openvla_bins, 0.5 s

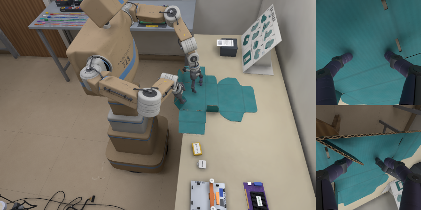R 153 -63 1255, 39 17 90, -3 -98 19, 58, tips 0 -37 146, 0 37 147. L 256 -112 1351, 26 70 66, 57 -67 48, 58, tips 0 38 146, 0 -37 147. Base. Camera 1822, -9 -62 -78

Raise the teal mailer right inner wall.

115 167 73 103 141 110 125 128 125 128 128 130 128 128 128 128 128 128 128 88 128 128 128 128 128 128 128 128 128
